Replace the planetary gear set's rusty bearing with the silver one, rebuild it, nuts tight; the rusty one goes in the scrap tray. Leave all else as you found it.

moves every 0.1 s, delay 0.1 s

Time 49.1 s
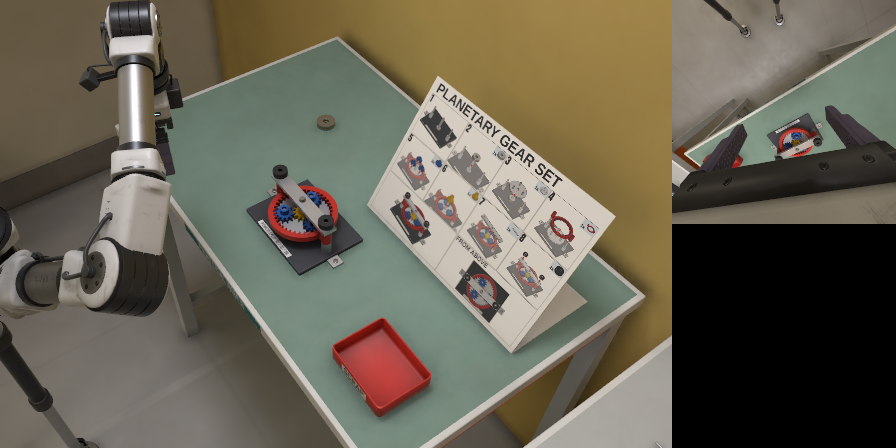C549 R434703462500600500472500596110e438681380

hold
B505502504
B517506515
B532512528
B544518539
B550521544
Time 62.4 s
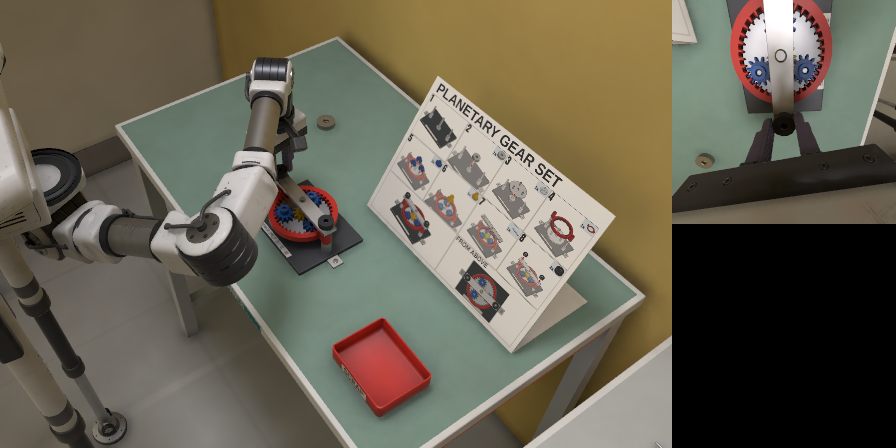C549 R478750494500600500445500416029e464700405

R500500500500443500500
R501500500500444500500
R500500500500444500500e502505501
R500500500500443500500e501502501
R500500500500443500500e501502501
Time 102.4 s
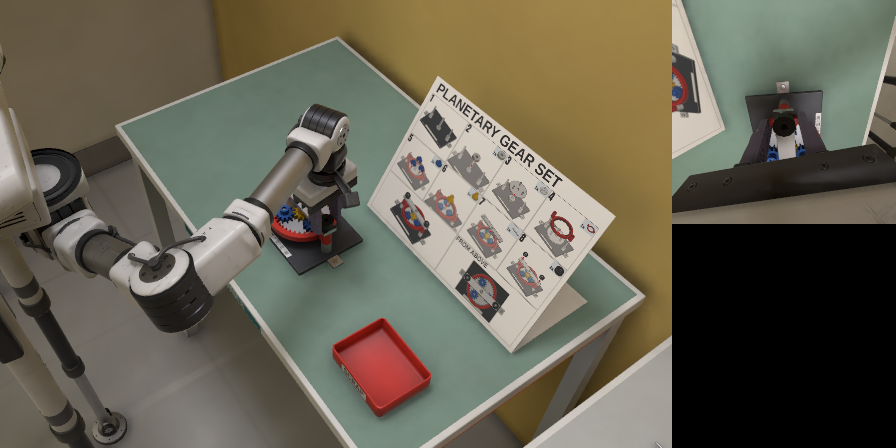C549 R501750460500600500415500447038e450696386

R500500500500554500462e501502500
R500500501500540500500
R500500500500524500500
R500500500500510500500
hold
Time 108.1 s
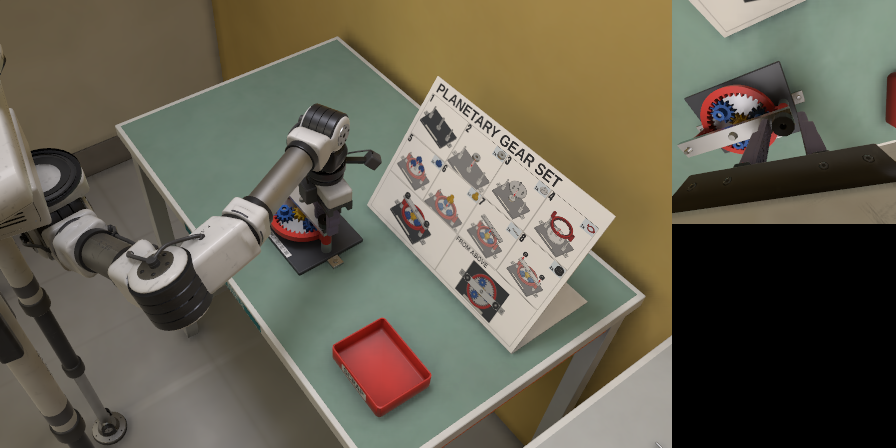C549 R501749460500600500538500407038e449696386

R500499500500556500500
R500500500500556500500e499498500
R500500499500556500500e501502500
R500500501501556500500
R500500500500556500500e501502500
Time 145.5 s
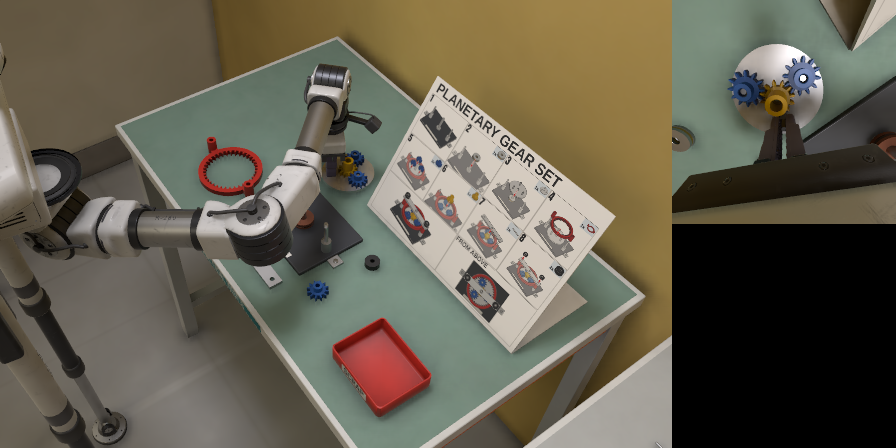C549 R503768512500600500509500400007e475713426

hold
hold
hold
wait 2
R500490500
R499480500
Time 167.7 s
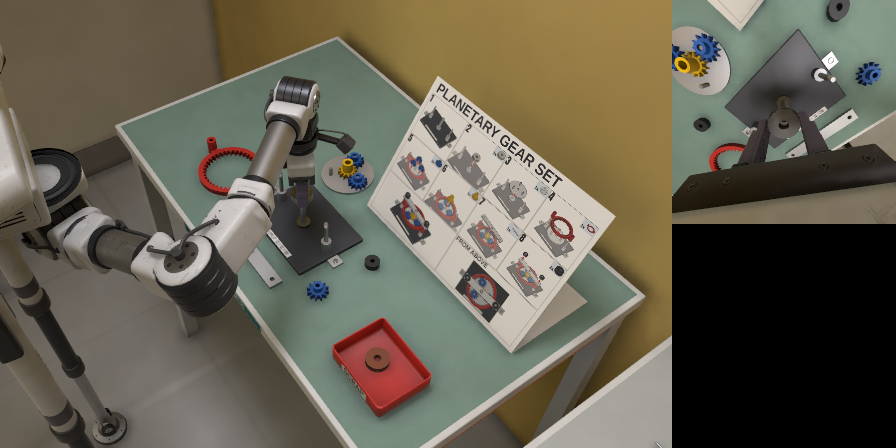C549 R489748477500600500509500400041e457698393

R500504500
R499505500
R500505500
R500506500
R500506500
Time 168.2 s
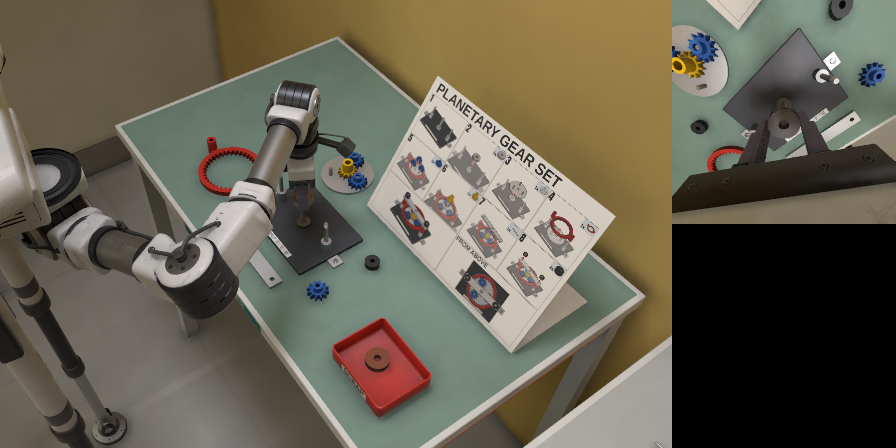C549 R489750477500600500509500400041e457699393

R500505500
R500505500
R500505500
R500506500
R500506500
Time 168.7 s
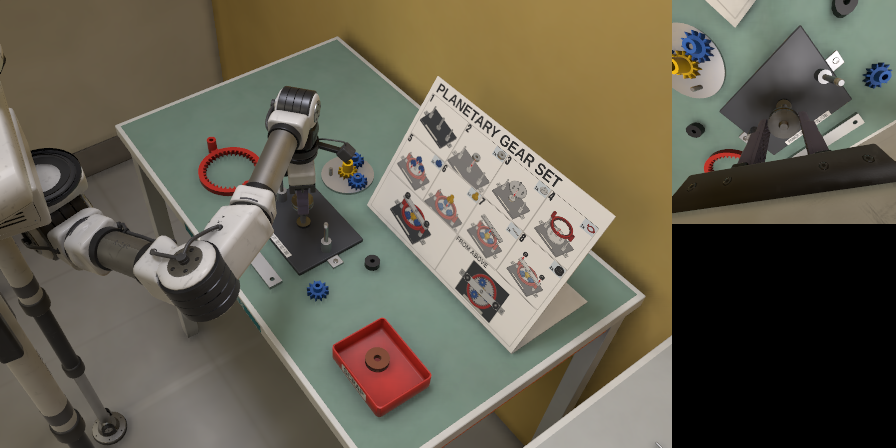C549 R489754477500600500509500400041e457701393

R500506500
R500505500
R500505500
R500505500
R500505500
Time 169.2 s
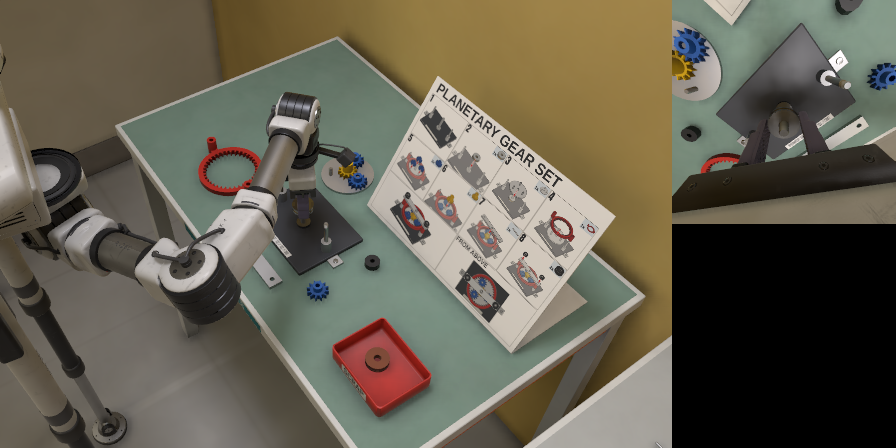C549 R489757477500600500509500400041e458702393

R500506500
R500506500
R500506500
R500505500
R500505500
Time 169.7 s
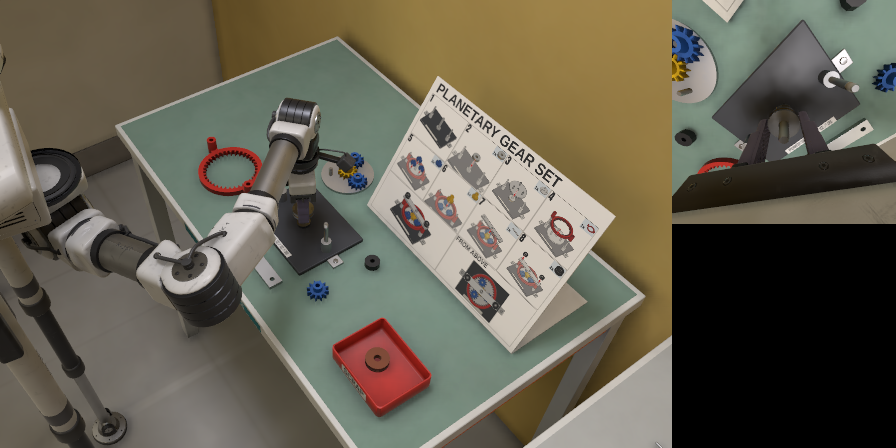C549 R489760477500600500509500400041e458703393

R500505500
R500505500
R500506500
R500506500e502507500
R500505500
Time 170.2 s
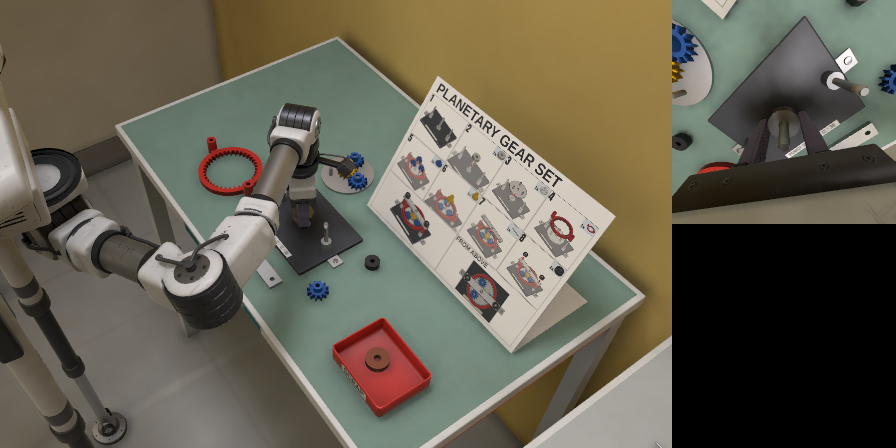C549 R489763477500600500509500400041e458704393

R500505500
R500505500
R500506500
R500505500
R500503500
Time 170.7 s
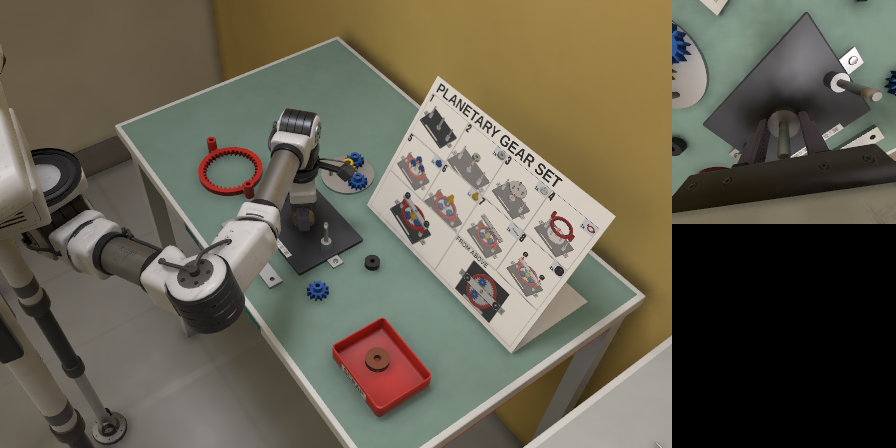C549 R489766477500600500509500400041e459707392

R500501500
hold
hold
R500501500500500500515
hold
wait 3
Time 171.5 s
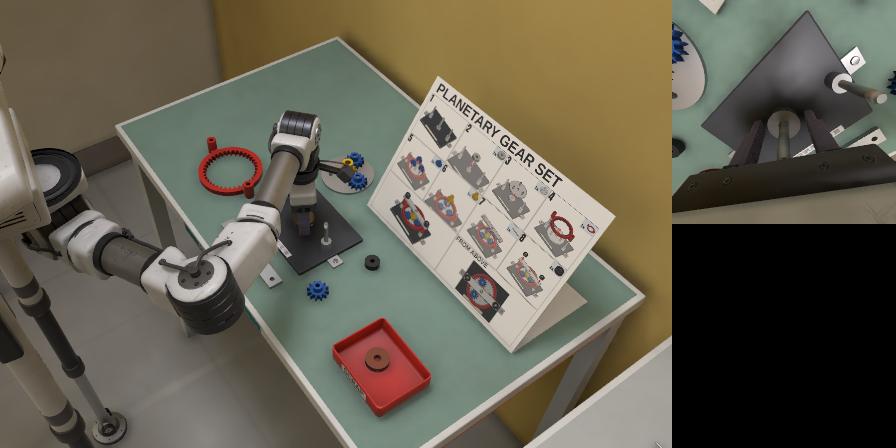C549 R489766477500600500509500400056e459707392

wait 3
R500490500
R500479500
R500472500
R500471500
R500470500
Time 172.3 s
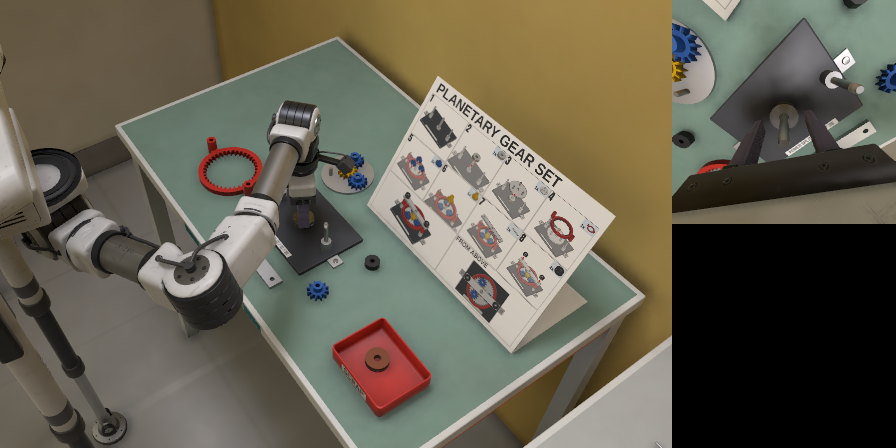C549 R489759477500600500509500400056e458704393

R500471501500500500464
R501474505
R504480511
R510491525
R515501539
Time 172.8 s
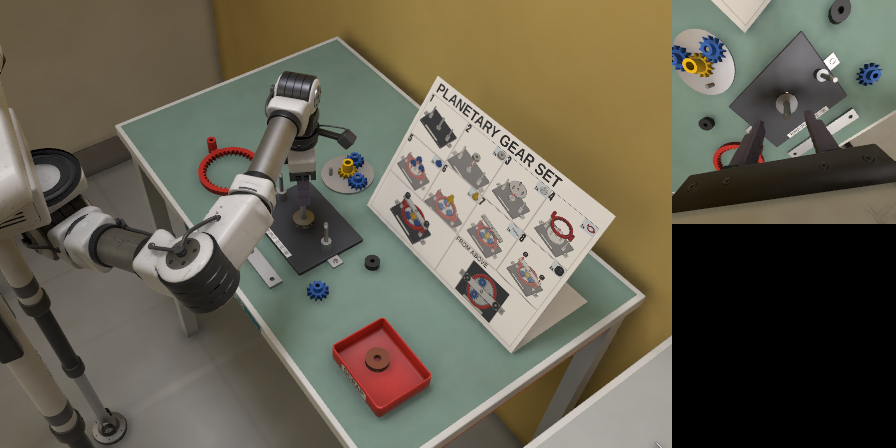C549 R490746479500600500509500400056e458697396

R518509548
R519514550500501500500
R519518550
R517521547
R513523535
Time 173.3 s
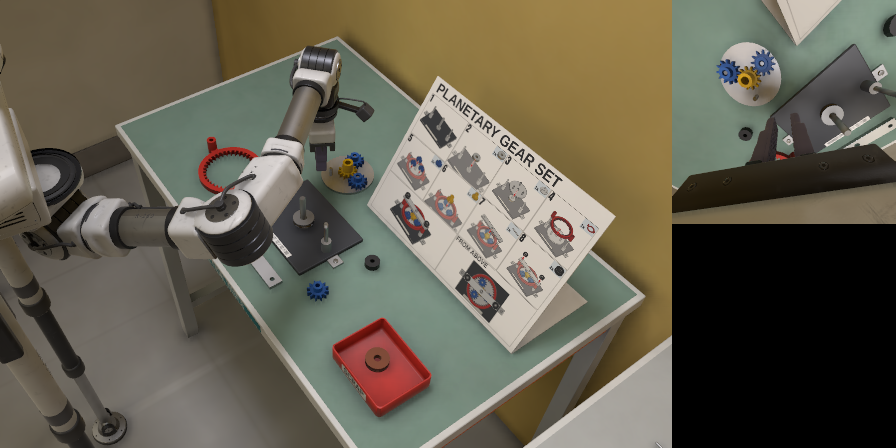C549 R500751504499600499508499400020e471699422

R508523521
R504515508
hold
hold
R500500500
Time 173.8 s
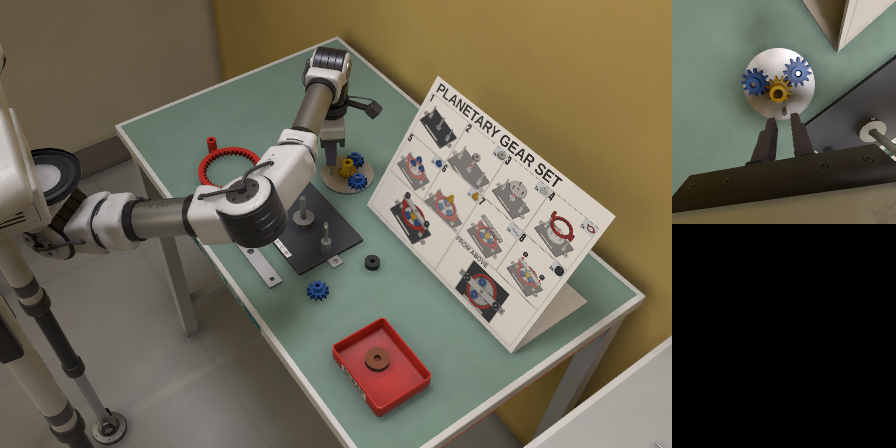C549 R503758512500600499508499400020e473702427

R500501500
R501507500500501500500
R501514500
R501517500500501500500
R500517500
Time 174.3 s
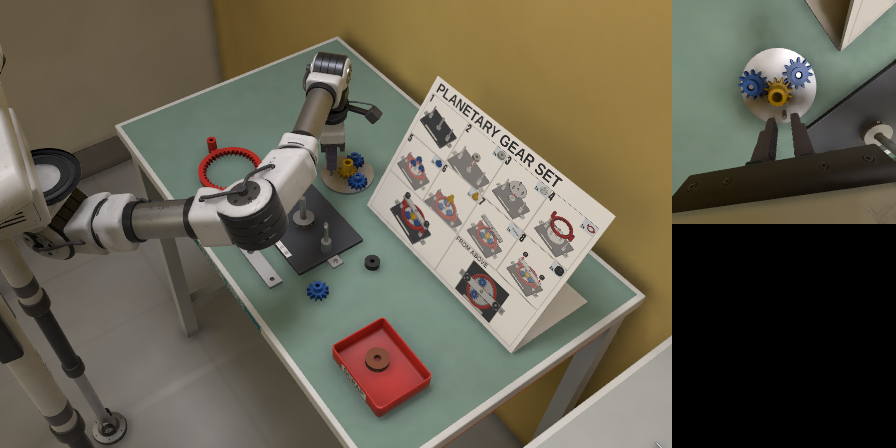C549 R503762512500600500507500400020e473704427

R500516500
R500515500
R500509500
hold
hold
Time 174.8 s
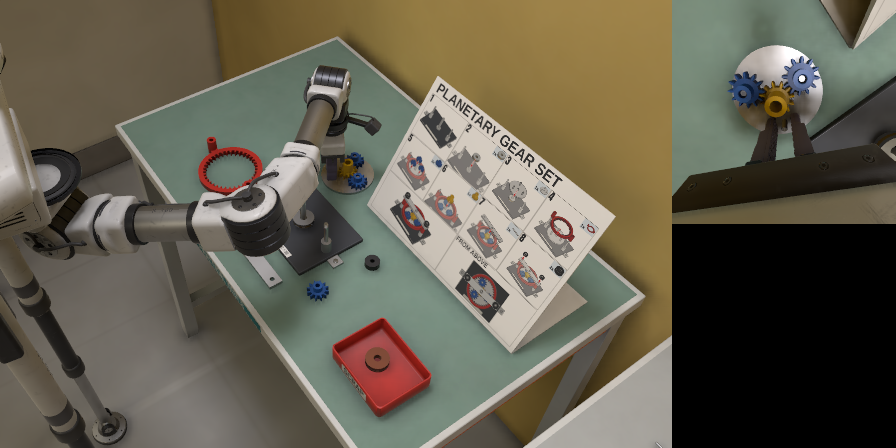C549 R503769512500600500507500400020e474707427

R500500500500500500480
hold
hold
hold
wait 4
R499492499
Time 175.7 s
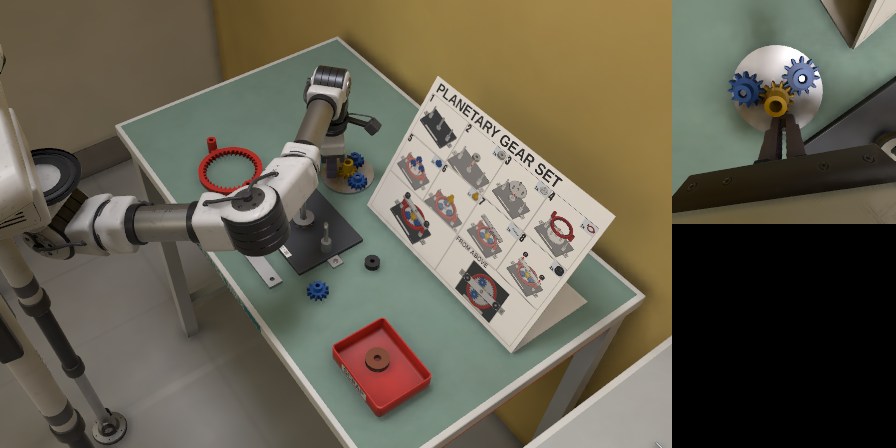C549 R503769512500600500507500400007e474707427

R498482497e498495496
R494473489
R488468481
R484468474
R482471470
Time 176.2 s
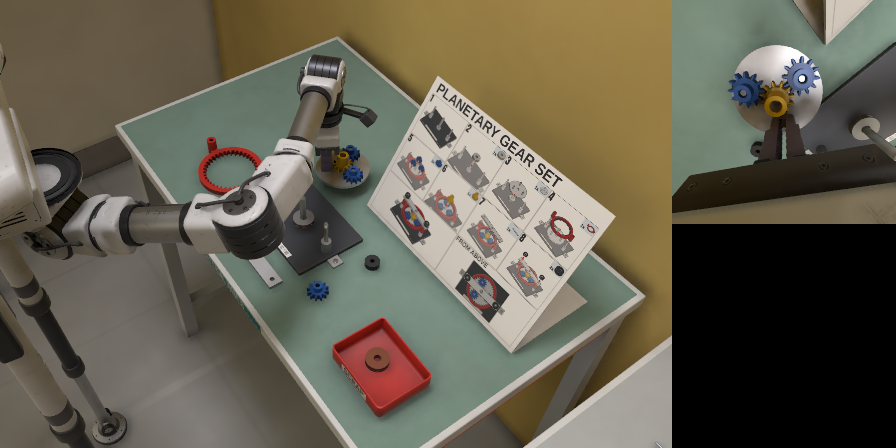C549 R499758507500600500507500400007e472703422

R480474468
R480474467
R479475467
R479477467
R480482467
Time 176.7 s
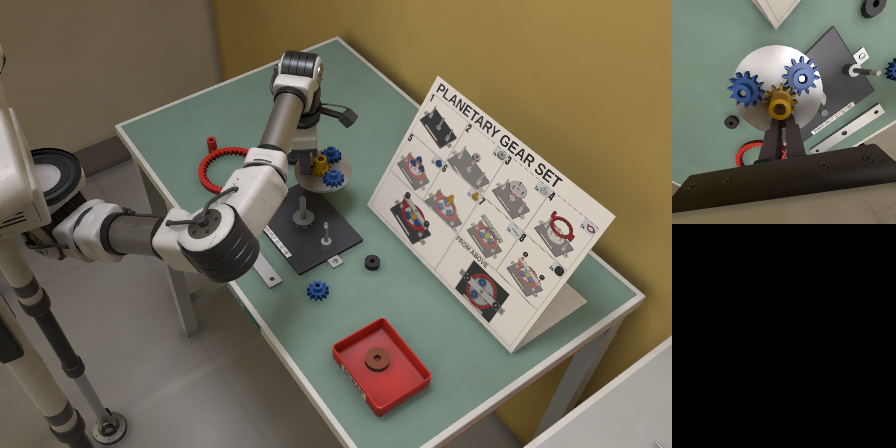C549 R488743489500600500507500400007e461695403

R481488468
R484497474
R488506481
R493514489
R497516495
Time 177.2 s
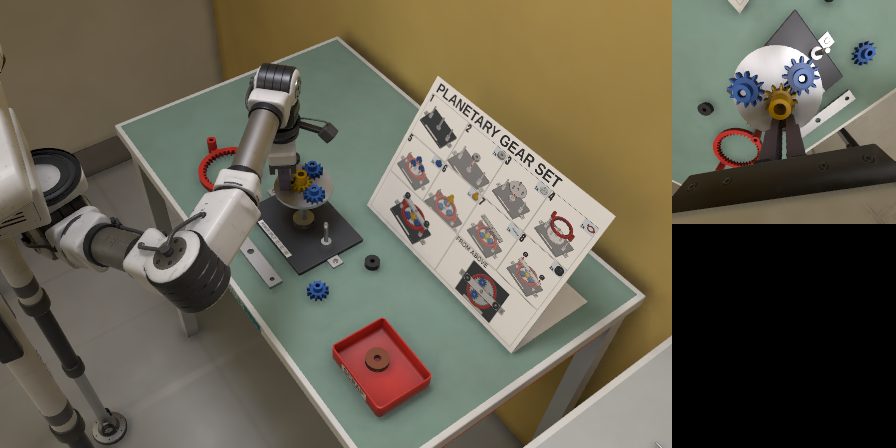C549 R481744477500600500507500400007e454695392

R499511498
R500504500
hold
hold
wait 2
R500499499500499499500
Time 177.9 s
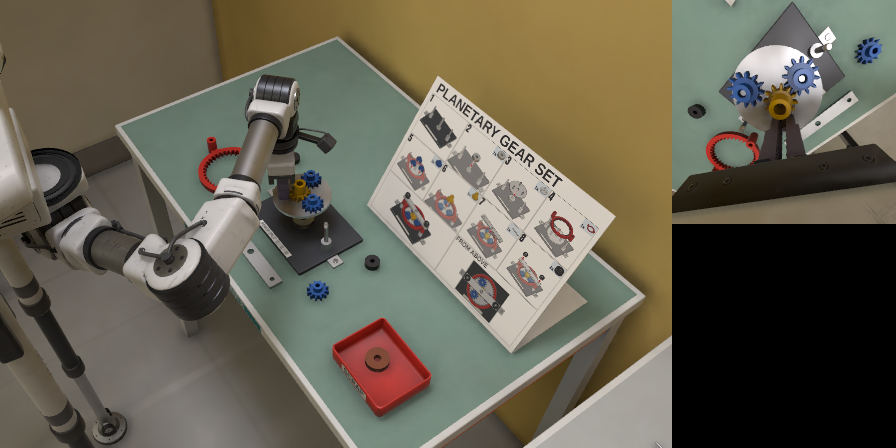C549 R481747477500600500507500400007e454697391

R500500499500498499500
R500502499
R500503500500499500500
R500504500
R500505500
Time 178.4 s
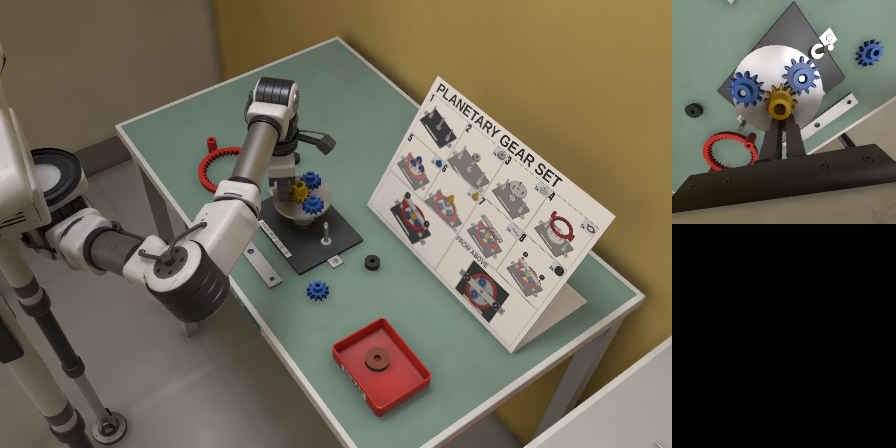C549 R481748476500600500509500400007e454697391

R500505500
R500504500
R500504500
R500505500
R500505500
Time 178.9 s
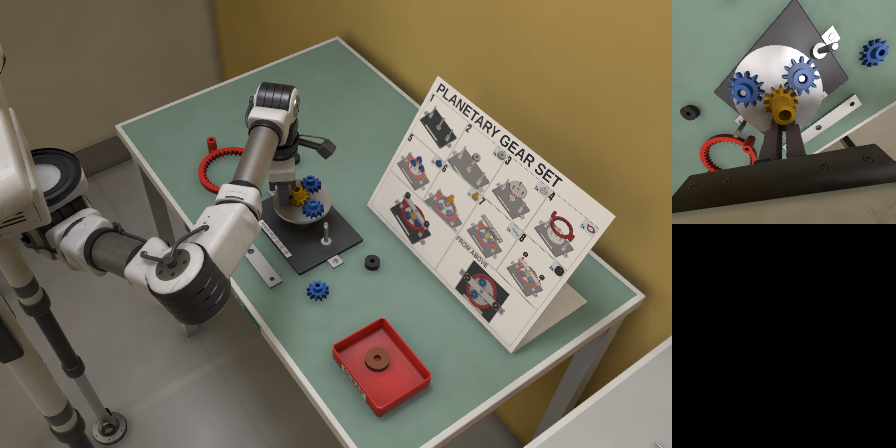C549 R481751476500600500509500400007e454698390

R500505500
R500505500
R500505500
R500504500
R500504500e502506500
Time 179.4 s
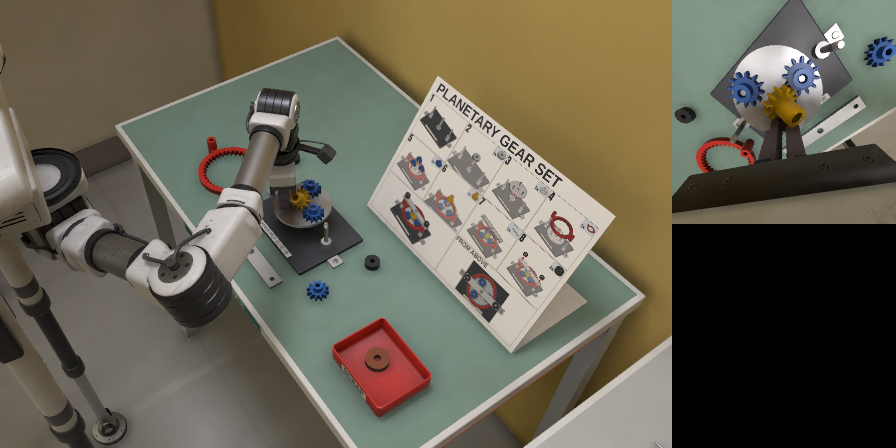C549 R481754476500600500509500400007e455700390

R500505500
R500505500
R500505500
R500505500
R500505500
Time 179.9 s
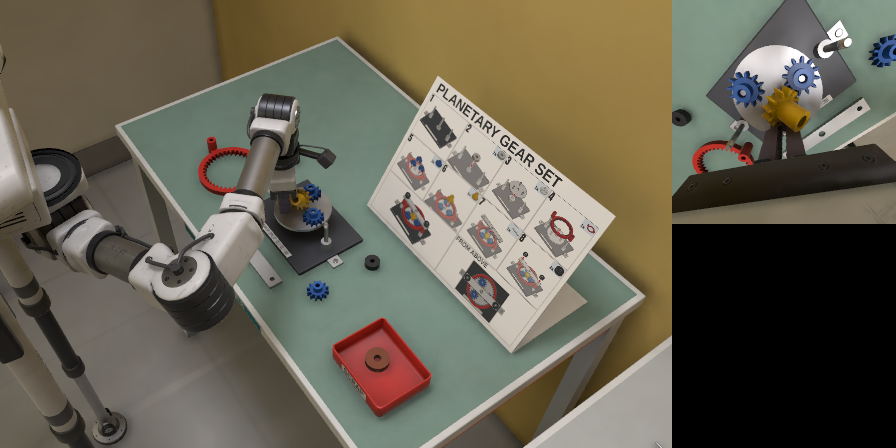C549 R480756476500600500509500400007e456702390

R500504500
R500504500
R500505500
R500505500
R500505500
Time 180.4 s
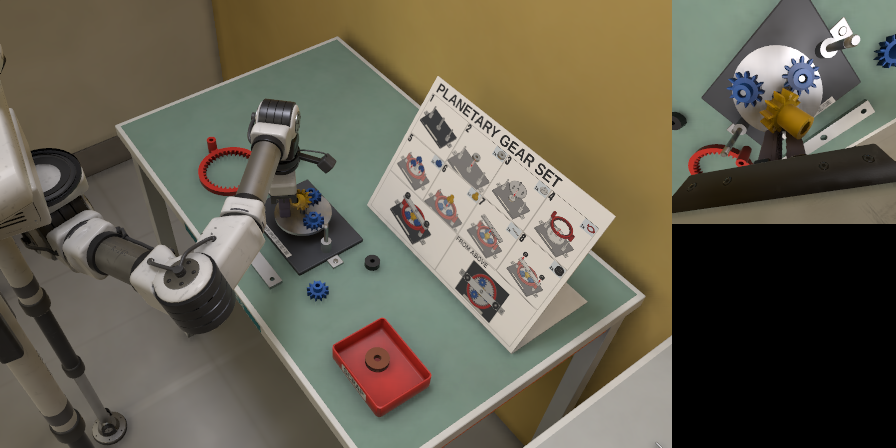C549 R480759476500600500509500400007e456703390

R500505500
R500504500
R500502500
hold
hold
R500500500500500500513
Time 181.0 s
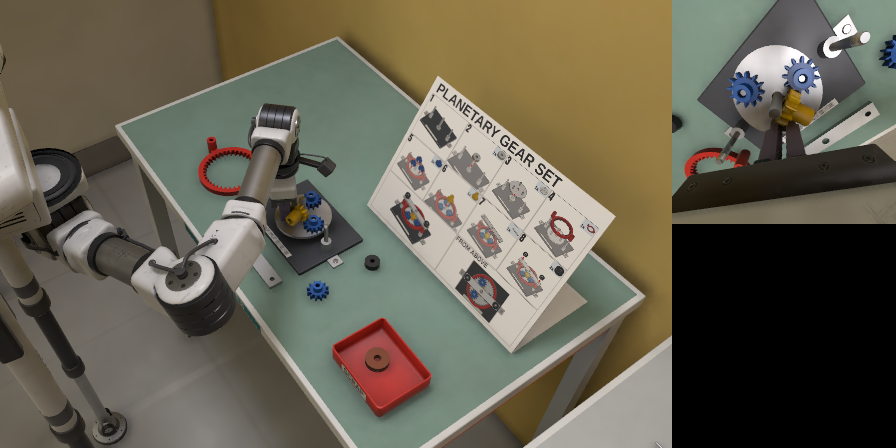C549 R481761476500600500509500400007e456704390

hold
hold
hold
hold
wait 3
R500491500
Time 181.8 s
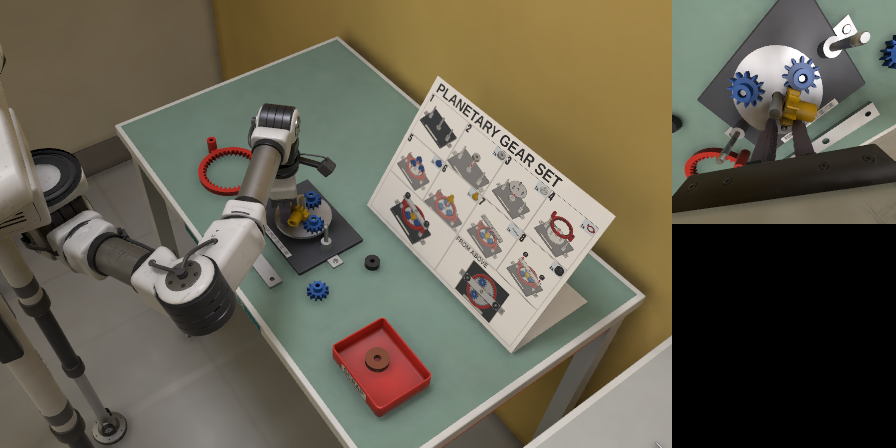C549 R481761476500600500509500400020e456704390

R500482500500500500510
R497476502500501500500
R492477505500504500500
R481483513500509500500
R469491521500514500500
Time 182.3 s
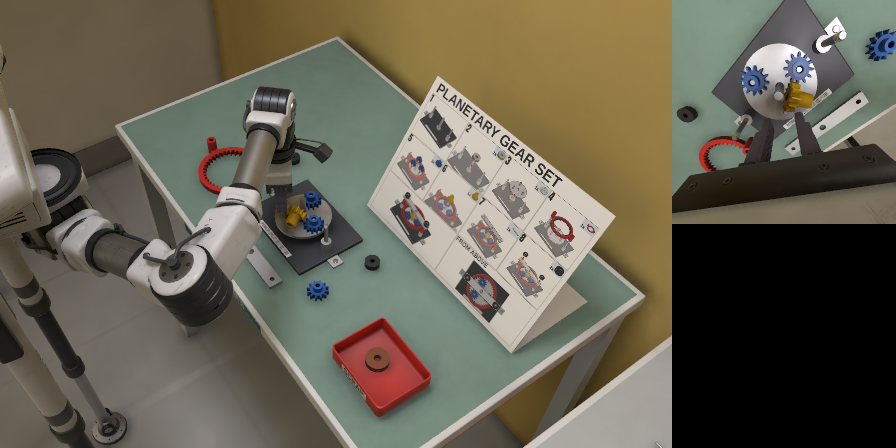C549 R477752479500600500503500400030e455698392

R460499526500518501500e510493518
R456503529500520501500e515500523
R455505530500521500500e516498527
R455506530500521500500e518500532
R456508529500521500500e518499534
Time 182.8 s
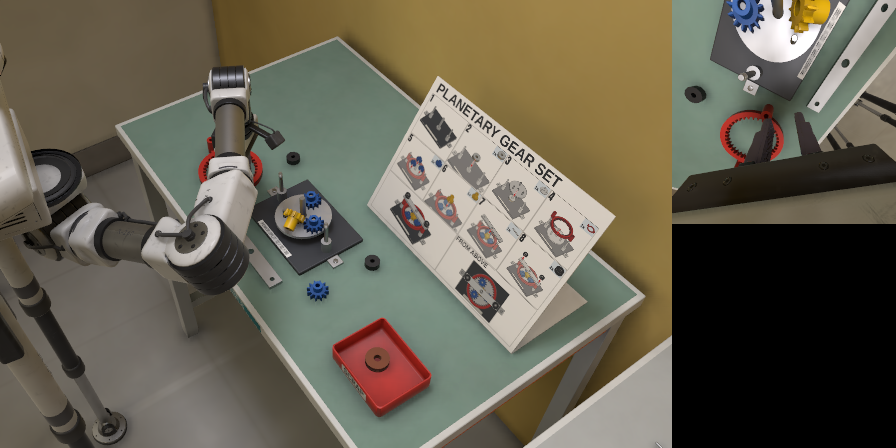C549 R457752492501600500472500404030e460695401

R460512527500519501500e518503536
R471516519500514501500e516511529
R482517511501508501500e511514518
R493512505501504500500e505508507
hold
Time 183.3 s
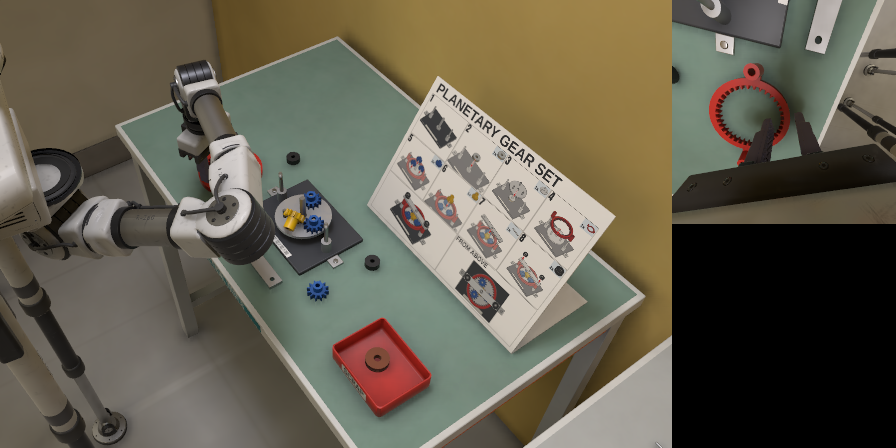C549 R442759502500600500449500414030e468698416

hold
hold
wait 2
R499507500
R499514500
R500518500
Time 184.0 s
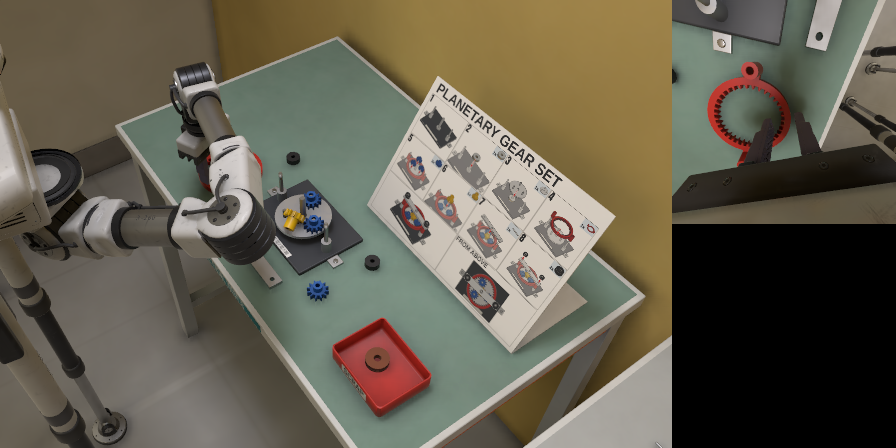C549 R442760503500600500449500414030e469699416

R500517500
R500516500
R500514500
R500509500
hold
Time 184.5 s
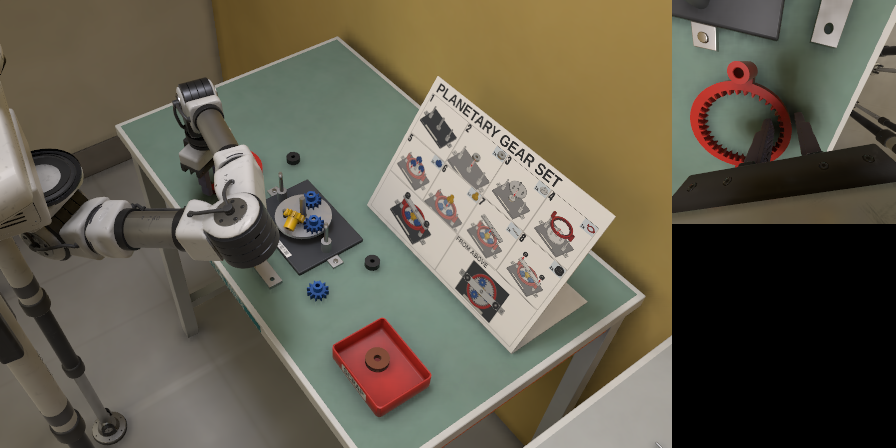C549 R442769503500600500449500414030e470702417

hold
R500500499500500500470
hold
R500500500
hold
hold
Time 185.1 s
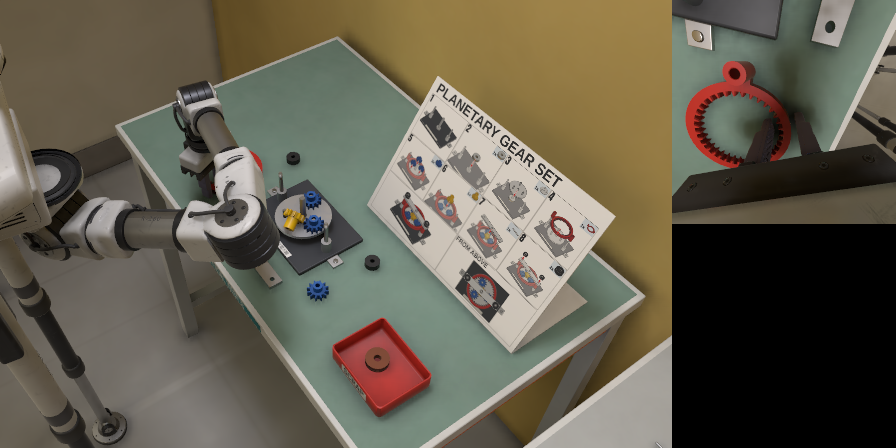C549 R442770502500600500449500414026e470702417

hold
hold
hold
R501490500
R502478499
R506465495e493489490
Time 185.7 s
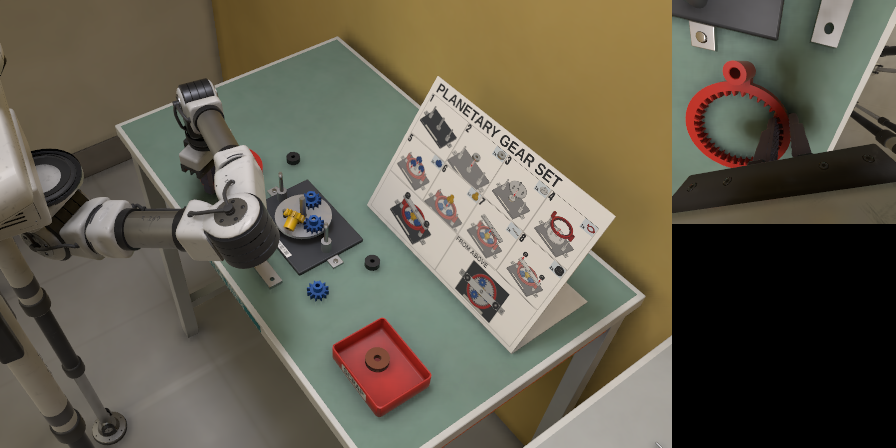C549 R442767503500600500449500414016e470702417

R510458489e490489483
R519459482e487492474
R525465476e486498469
R531473471
R534480467
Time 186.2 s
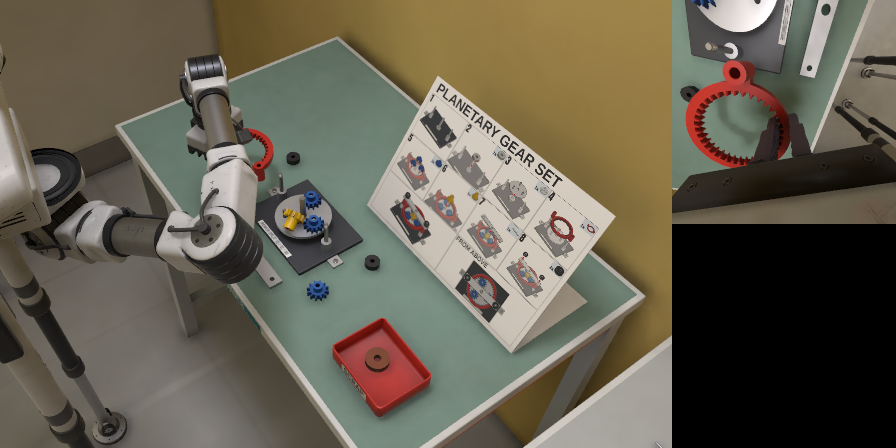C549 R450748494500600500449500414016e464698407

R537487465
R538492465
R538494465
R537495466e478497474
R535498467e479495478
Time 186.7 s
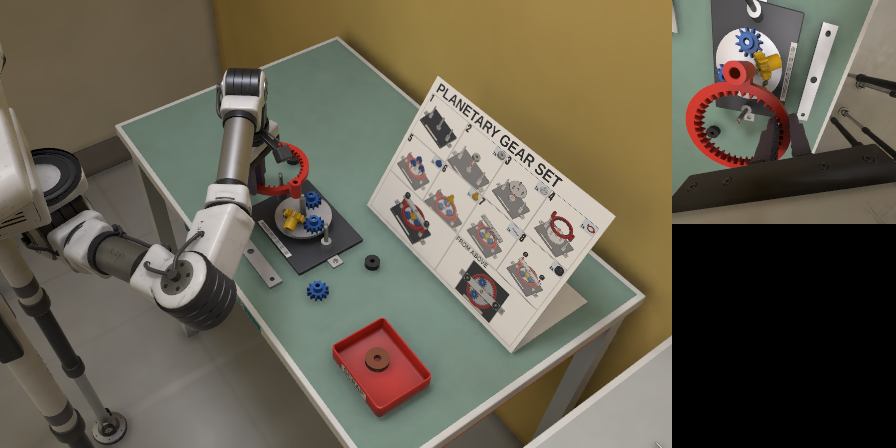C549 R471743474499600500449500414016e454702388

R532502470
R523509478
R513513488
R505509496
hold
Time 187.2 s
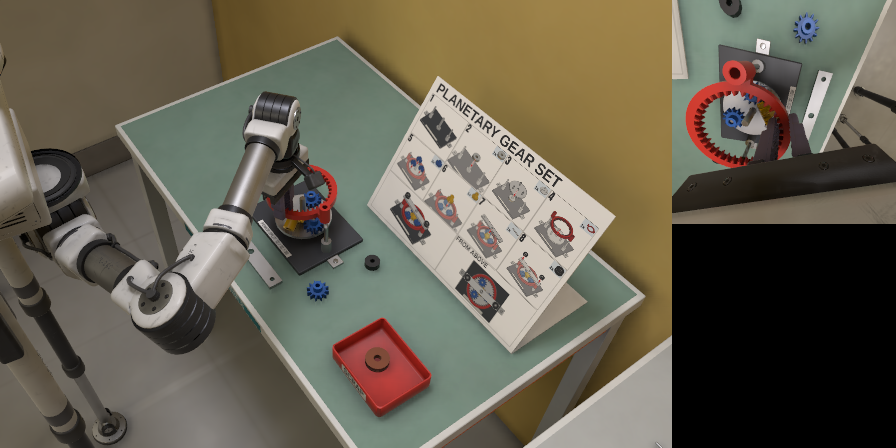C549 R481747464499600500449500414016e449704382

hold
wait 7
R501500501
R501503501
R500505500
R500505500
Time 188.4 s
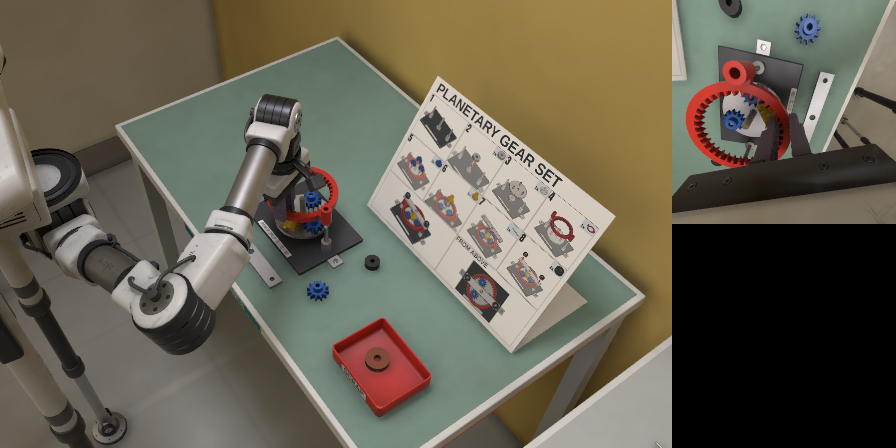C549 R482748465500600500449500414016e449704382

R500505500
R500505500
R500505500
R500505500
R500505500
